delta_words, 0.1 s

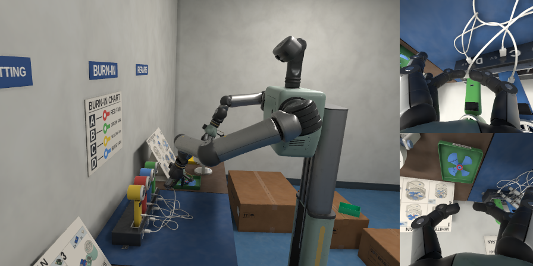R 34 468 1640, -45 89 -10, 22 0 -97, 22, tips 0 -21 129, 23 102 129, 0 19 131, -23 102 129. L -124 612 1346, -32 91 25, -52 5 -85, 6, tips 0 14 129, 23 -78 145, 0 -9 131, -23 -77 145. Base. Camera 724, 1 23 97, 100 -5 0

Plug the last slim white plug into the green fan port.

R open 1t500500500i500500500m500500500r500500500 L left 25 down 2 away 16 tipnear 1 ccw 17 close 6t500488492i500500500m500518488r500500500 B500500500
